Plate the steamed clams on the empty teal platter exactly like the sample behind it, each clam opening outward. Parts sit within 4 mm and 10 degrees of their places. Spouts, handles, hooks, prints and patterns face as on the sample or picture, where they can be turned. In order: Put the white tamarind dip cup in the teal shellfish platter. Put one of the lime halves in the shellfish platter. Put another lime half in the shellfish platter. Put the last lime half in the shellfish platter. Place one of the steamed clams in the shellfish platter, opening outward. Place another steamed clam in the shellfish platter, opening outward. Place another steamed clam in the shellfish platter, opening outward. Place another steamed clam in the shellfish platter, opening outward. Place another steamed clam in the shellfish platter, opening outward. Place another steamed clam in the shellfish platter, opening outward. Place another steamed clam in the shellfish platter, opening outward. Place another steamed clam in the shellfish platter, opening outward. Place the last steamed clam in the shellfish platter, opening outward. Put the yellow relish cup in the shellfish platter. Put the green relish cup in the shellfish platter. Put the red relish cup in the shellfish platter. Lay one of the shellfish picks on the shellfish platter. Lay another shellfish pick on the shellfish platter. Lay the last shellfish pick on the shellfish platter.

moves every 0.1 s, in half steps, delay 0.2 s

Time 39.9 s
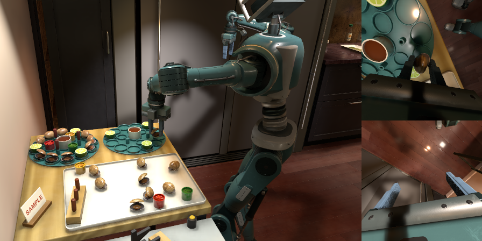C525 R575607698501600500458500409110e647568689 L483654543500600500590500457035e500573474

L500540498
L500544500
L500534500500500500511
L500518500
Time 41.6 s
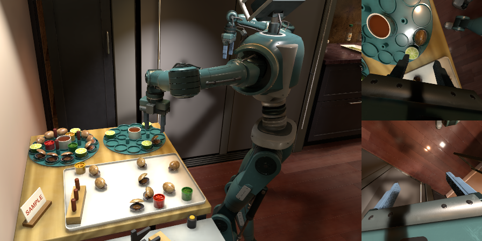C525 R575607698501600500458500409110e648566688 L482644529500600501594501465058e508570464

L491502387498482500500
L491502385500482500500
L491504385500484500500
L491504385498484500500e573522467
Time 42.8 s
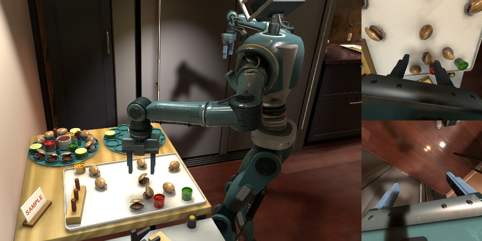C525 R575607698501600500458500409110e647567688 L476646454500600500600500502058e550582439

L495530450500490500500
L497520477
hold
L500500500
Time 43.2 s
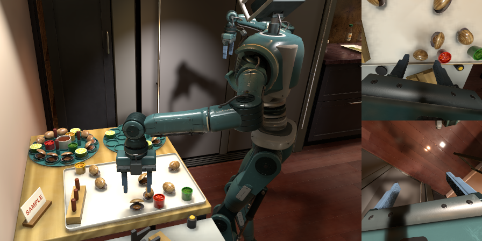C525 R575607698501600500458500409110e647567688 L475651442500600500600500509058e549582439

hold
L498502500
L498512502498496500500
L496522501498494500500
L498538500500494500500
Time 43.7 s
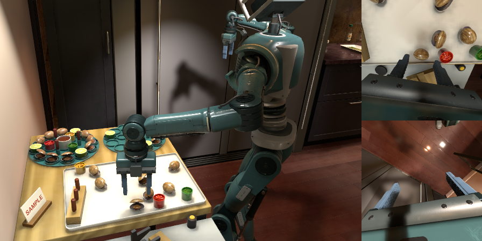C525 R575607698501600500458500409110e647567688 L475652441500600500599500510058e549581439

L500548500500494500500
L500544500500494500500e489504504
L500530500
L500514500
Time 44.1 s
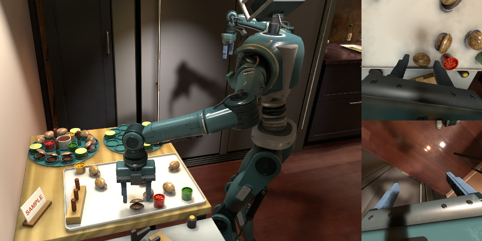C525 R575607698501600500458500409110e647567688 L475660442500600499599500514058e546581440

hold
hold
L500500500500500500482
hold
hold
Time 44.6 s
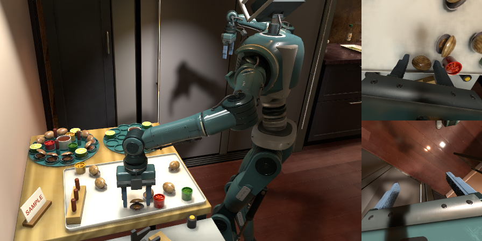C525 R575607698501600500458500409110e647567688 L475663442500600500599500515058e545581440

hold
hold
hold
L500482500500500500495
L500460502
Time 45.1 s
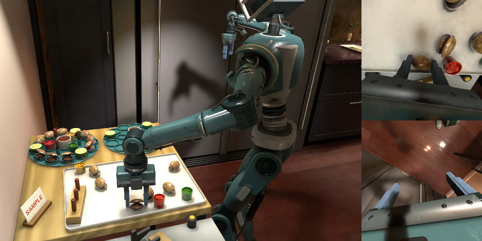C525 R575607698501600500458500409110e647567688 L475663442500600500599500515043e545581440

L499432506500502500500
L494416517500504500500
L485424546500510500500
L478448577500516500500
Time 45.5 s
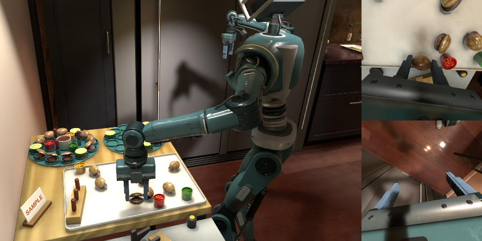C525 R575607698501600500458500409110e647567688 L474652442499600500599501514043e548581439

L471476598500518500500
L470494604500518498500
L470502606500518498500
L470504604500518500500
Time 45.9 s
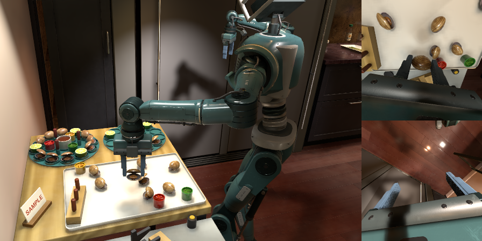C525 R575607698501600500458500409110e647567688 L471643456499600499600501505043e544580440

L470504604502518500500
L468502604502518500500
L468502604500518500500e433482542
Re500494498 L468502604500518500500e429476550
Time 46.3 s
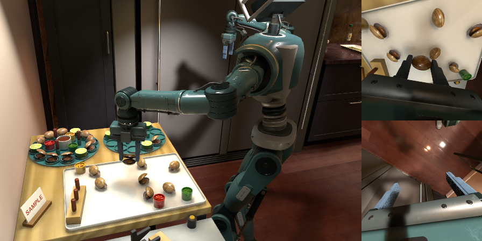C525 R575607698501600500458500409110e647567688 L463644481500600500600500490043e527576448

L470504604502518500500
L470502604502518502500
L470506604500518500500
L470508604500518500500
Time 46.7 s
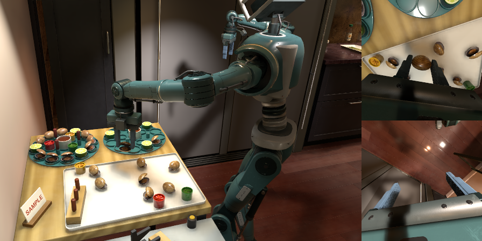C525 R575607698501600500458500409110e647566688 L458644500500600500598500479043e516572456

L469520600500518500500
L473534590502518500500
L482542562502516500500
L491542531502510502500
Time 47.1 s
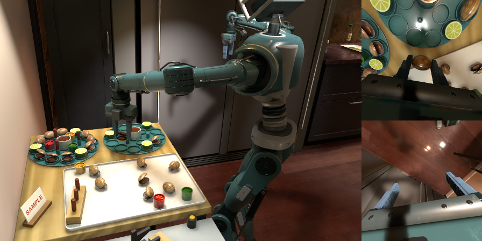C525 R575607698501600500458500409110e647566688 L451646522500600499594499466043e502571471

L498526510e493506513
L500508502500502500500e496496507
hold
hold
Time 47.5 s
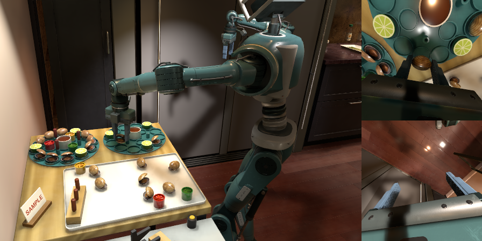C525 R575607698501600500458500409110e647566688 L449654531500600500591500459043e497573479

hold
hold
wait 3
L498516498
L498534498
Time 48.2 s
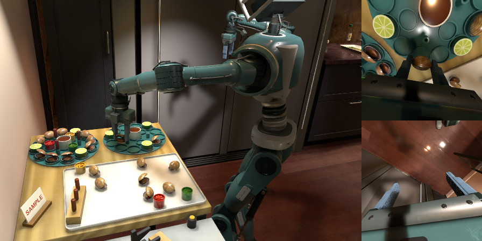C525 R575607698501600500458500409110e648566688 L449654531500600500591500458043e497573479

L500538498500502500500
L500530500500502500510
L500516500
hold
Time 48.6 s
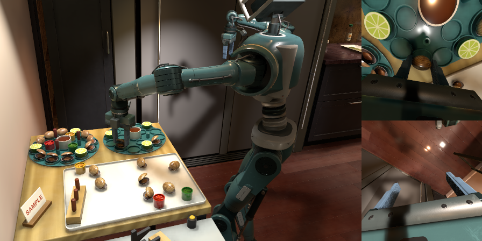C525 R575607698501600500458500409110e648566688 L449660530500600500591500458044e496575480

hold
L500500500
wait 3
L500482500
L500460498
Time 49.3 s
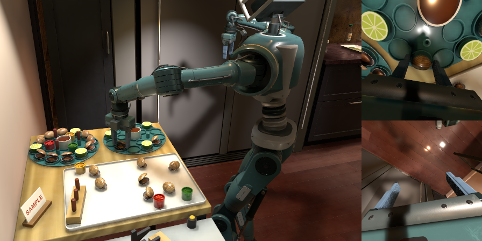C525 R575607698501600500458500409110e648566688 L449662530500600500591500458053e496576481

L504432491500498500500
L511420480500494500495
L522434450500488500500
L534462422500482500500
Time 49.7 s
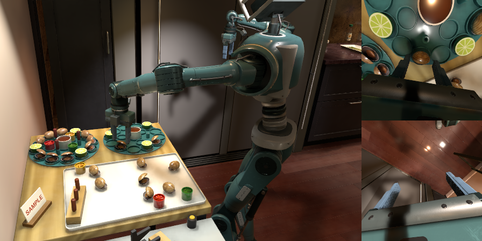C525 R575607698501600500458500409110e648566688 L449654529500600500591500458053e498573478

L542484407500480500500
L545498403500480500500
L545504403498480498500
L543504403500480498500
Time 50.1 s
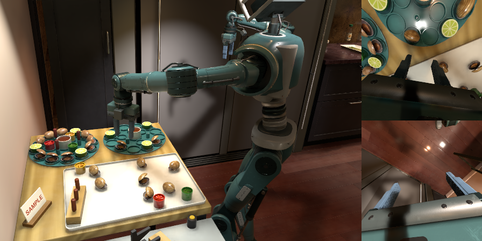C525 R575607698501600500458500409110e647566688 L455644515499600500595501468048e507571464

L543502403500480500500
L545502403500480500500
L542504405500480500500
L542504405498482500500
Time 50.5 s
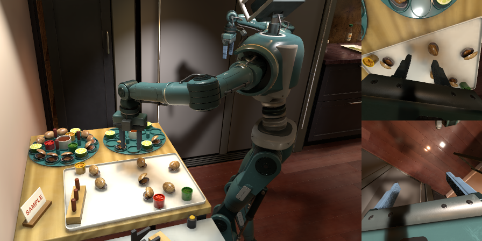C525 R575607698501600500458500409110e647566688 L464645495500600500598500483048e523574450

L545504403498482498500e578528471
L543506403500480500500
L542512405500480500500
L541518409498480500500
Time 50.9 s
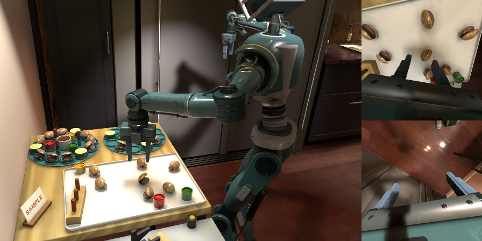C525 R575607698501600500458500409110e648566688 L475645472500600500600500498048e545581440

L530526433498484500500
L517530461500490500500
L506520483500496500500
hold
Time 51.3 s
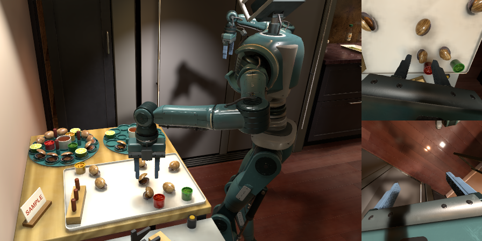C525 R575607698501600500458500409110e648566688 L482649456499600500599501511048e554583439

hold
hold
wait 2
L500500502
hold
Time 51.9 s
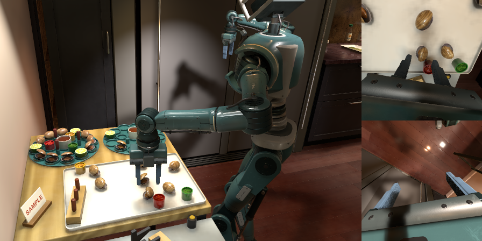C525 R575607698501600500458500409110e648566688 L483651454499600500599501512048e555583438

hold
hold
L500514500500502500500
L500528500500504500500
L500544500500504498500e489502502
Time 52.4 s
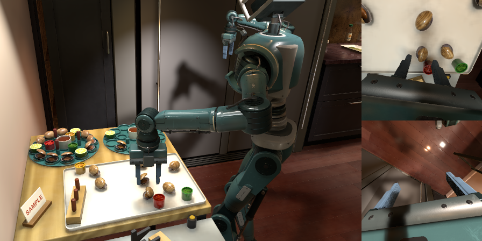C525 R575607698501600500458500409110e648566688 L482652455499600500599501512048e555583438

L500554500500504500500e485504503
L500548500e485500503
L502532500500502500500e491502502
L500516500e496500501
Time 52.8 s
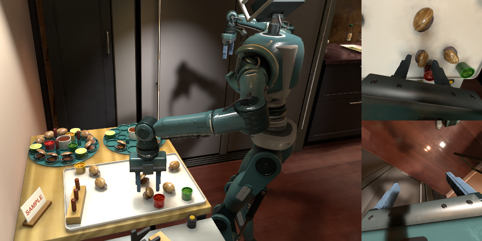C525 R575607698501600500458500409110e647567688 L482660455500600500600500510048e552583439

L500506500
hold
L500500500500500500484
hold
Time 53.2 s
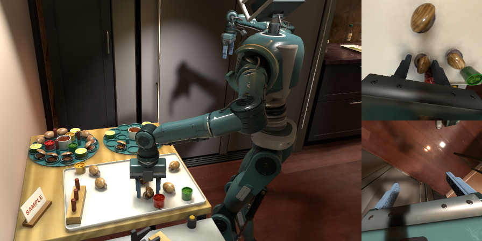C525 R575607698501600500458500409110e647566688 L482665455500600500600500509048e551583439

hold
hold
hold
L500500500500500500496
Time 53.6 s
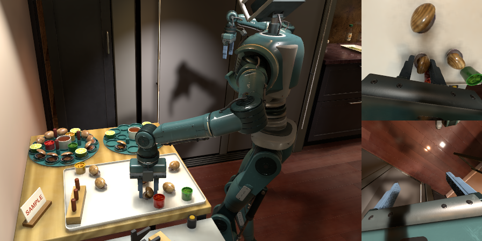C525 R575607698501600500458500409110e648566688 L482665455500600500600500509035e551583439

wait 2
L500480500
L499456506500498500500
L488436526500494500500
L472428549500488500500
L459440573500484500500
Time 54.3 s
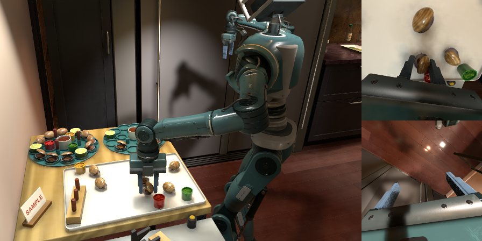C525 R575607698501600500458500409110e647566688 L482657457500600500599500511035e552583439

L451460587500484500500
L447480597500484500500
L446492601500482500500
L446500601500482500500
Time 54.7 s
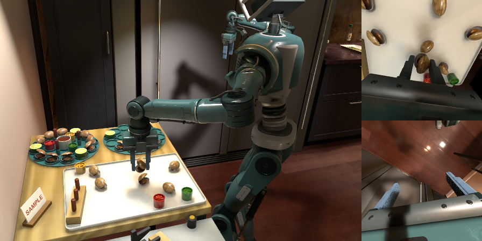C525 R575607698501600500458500409110e648566688 L473647471500600500598500520035e543580441

L446502601500482500500
L447504599500484502500e414474561
L447502599502484502500e417474565
L447500599502482502500
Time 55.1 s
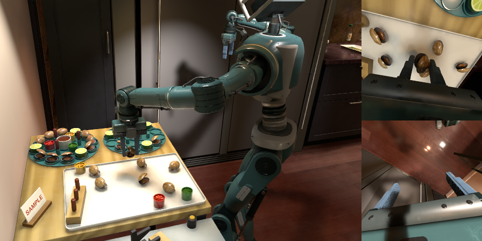C525 R575607698501600500458500409110e647566688 L462647493501600500594500533035e524575449

L446502601500482500500
L446504601500484500500
L446504601500484502500
L447506599500484502500
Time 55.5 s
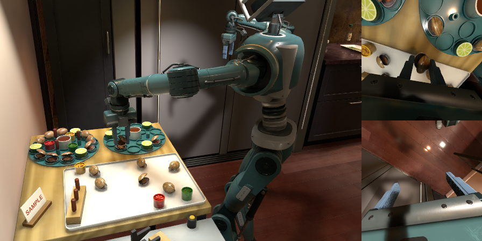C525 R575607698501600500458501409110e647566688 L451648514501600500589500545035e507570465

L450508595502484502500
L460514575502486500500e465504582
L472518551500490500500e478510561
L484512525e491510531
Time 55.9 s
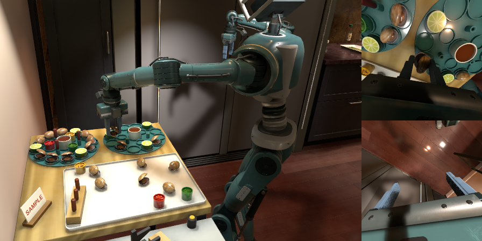C525 R575607698501600500458500409110e648566688 L439650535501600500583499556035e493571489

Le498506508
hold
hold
hold
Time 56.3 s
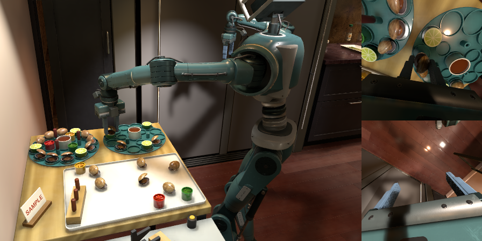C525 R575607698501600500458500409110e648566688 L437652539500600500582500557035e492573493

hold
L502514498
L502528498
L500542498
L500546500
L500540500
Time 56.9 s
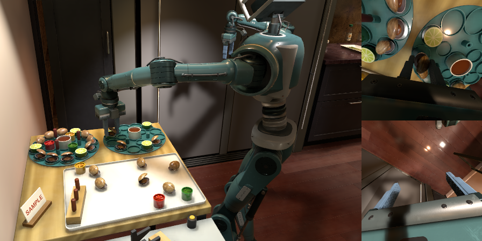C525 R575607698501600500458500409110e648566688 L438655538501600500582500557035e491575494

L500528500500502502511
hold
hold
L500502500
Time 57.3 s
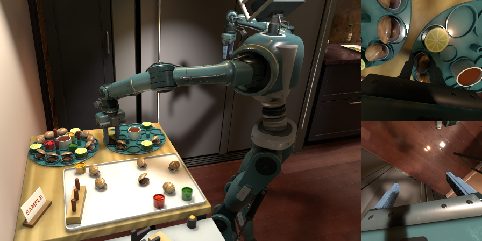C525 R575607698501600500458500409110e647566688 L438663538500600500582500557038e491578495

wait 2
L500484500
L500464500
L498432500
L499416494500498500504
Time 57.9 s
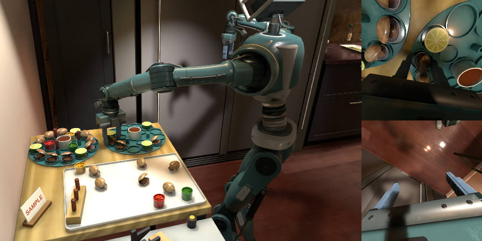C525 R575607698501600500458500409110e648566688 L438662538500600500582500557046e491578495

L496426464500496498500e511464468
L493452431500494498500e519474453
L493480406500492500500e521488445
L492496400500492500500
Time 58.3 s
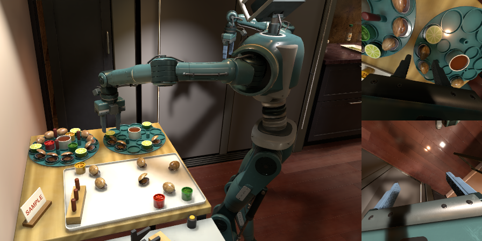C525 R575607698501600500458500409110e647566688 L437647536500600500582500558050e493571490

L491504397500492500500
L491506397500492500500
L491508397500492500500
L491508397500492500500
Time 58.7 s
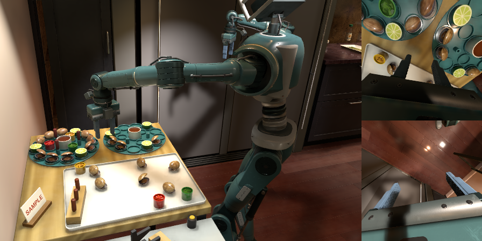C525 R575607698501600500458500409110e648566688 L435645512500600500578500563050e499570476

L490512399500492500500
L491520406498492500500
L493528431498494500500
L497528460500496500500
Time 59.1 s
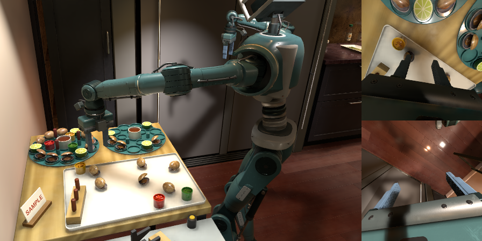C525 R575607698501600500458500409110e648566688 L433647491500600500574500567050e503573470

L498518483
hold
hold
hold
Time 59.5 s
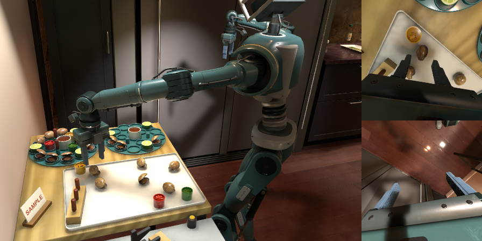C525 R575607698501600500458500409110e648566688 L433652483500600500572500569050e503575469

hold
L499512504500496500500
L498526508500494500500
L499544506500492500500
L500556502500494500500
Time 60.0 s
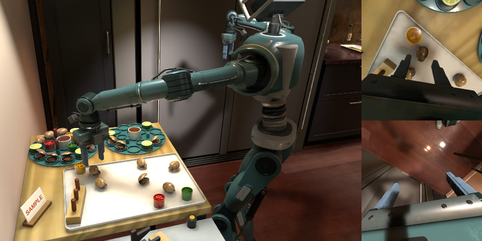C525 R575607698501600500458500409110e648566688 L432654484500600500571500571050e502576470

L500550498
L500534500
L500516500500500502500
hold
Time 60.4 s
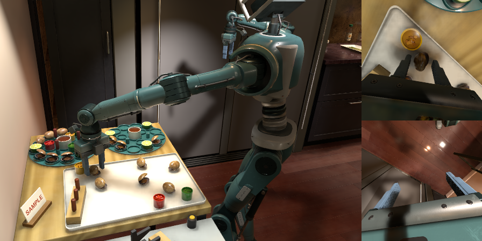C525 R575607698501600500458500409110e648566688 L432664484500600500569499573050e501580473

hold
L500500500500500500483
hold
hold
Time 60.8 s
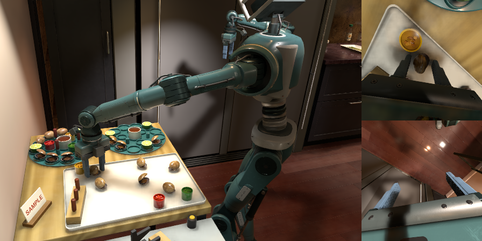C525 R575607698501600500458500409110e648566688 L432665484500600500569500573050e501580473

hold
L500500500500500500496
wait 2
L500482500
L501462504e504474491
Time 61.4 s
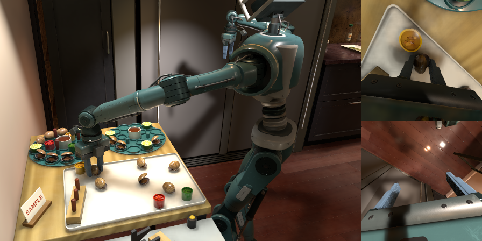C525 R575607698501600500458500409110e648566688 L432665484500600500569500573035e501580473

L510438519500502500500
L522430540
L535440561500504498500
L546458578500506498500
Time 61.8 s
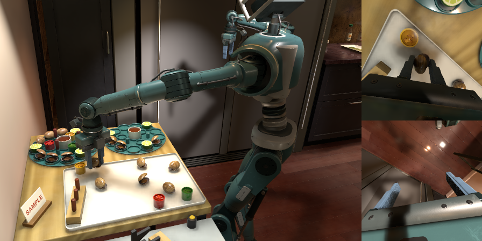C525 R575607698501600500458500409110e647567688 L435653488499600500569501572035e503574469

L552476588500506500500
L553488592500506500500
L541498571
L519500535500502498500
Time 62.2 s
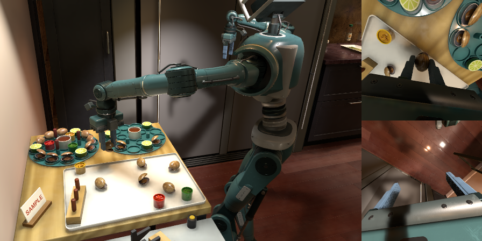C525 R575607698501600500458500409110e647567688 L445647506499600500572501569032e505571467

hold
hold
L500500500500500500500
hold
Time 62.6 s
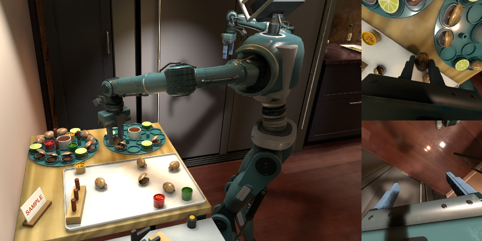C525 R575607698501600500458500409110e647567688 L447647510500600500573500568032e505570467

L501500496500500498500
L504504484505500495500
L509508469511500488500
L513512452517500481500
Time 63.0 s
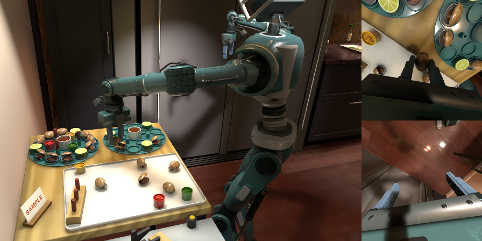C525 R575607698501600500458500409110e647567688 L447647509501600501573498568032e505571467

L513516441519500478500
L516524438522500476500
L514526446521500478500
L510526465516500483500
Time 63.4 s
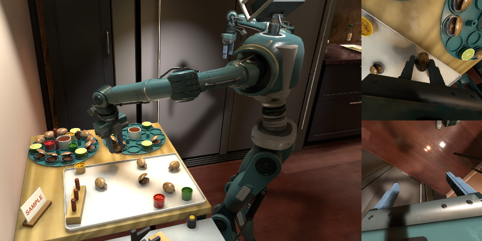C525 R575607698501600500458500409110e647567688 L450651498517598514571478567032e508574464

L506522483509500488500
hold
L500504500
L500500500
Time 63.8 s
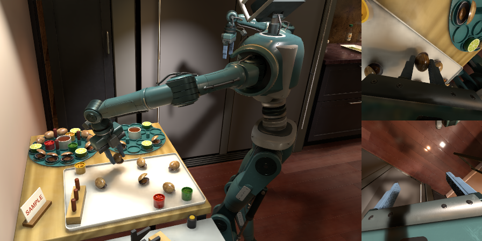C525 R575607698501600500458500409110e647567688 L452655493525594522569466564032e507577465

hold
hold
L500518500
L500532500
L500536500
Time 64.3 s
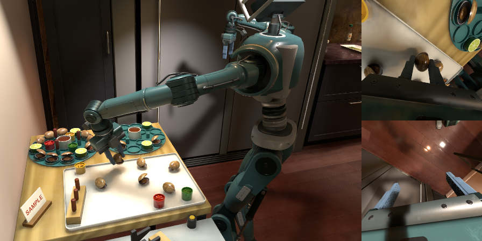C525 R575607698501600500458500409110e647567688 L452656493525594522569467565032e506578465

L500528500500500500513
hold
L500504500
hold
